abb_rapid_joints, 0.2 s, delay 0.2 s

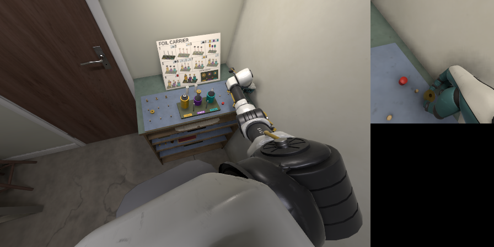R joints 31 34 45 -5 -64 67, 462 -654 28, 0 0 -100, 17 -99 0, 11, tips 15 28 124, 15 64 126, 7 44 68, -9 40 60, -21 40 54. Torso joints 404. Base. Camera 58 -35 672, 47 -22 -86, -42 -91 0
MoveAbsJ [31.4,34.4,45.4,-4.7,-64.1,66.7], vmax, fine, tool0;
g_MoveTo 11.0;
Set_thumb [15.4,27.9,124.3];
Set_index [15.4,63.8,125.7];
Set_middle [6.6,43.9,67.6];
Set_ring [-9.5,40.2,59.5];
Set_little [-21.1,39.7,54.3];
Set_torso [404.5];
Set_base [0.0,0.0,0.0];

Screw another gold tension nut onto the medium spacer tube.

MoveAbsJ [26.4,35.1,57.3,-1.7,-69.7,64.3], vmax, fine, tool0;
g_MoveTo 0.0;
Set_thumb [16.2,39.6,121.4];
Set_index [17.3,50.9,121.8];
Set_middle [6.7,44.0,62.9];
Set_ring [-10.4,41.9,55.9];
Set_little [-21.2,40.7,51.8];
Set_base [0.0,-0.2,0.0];
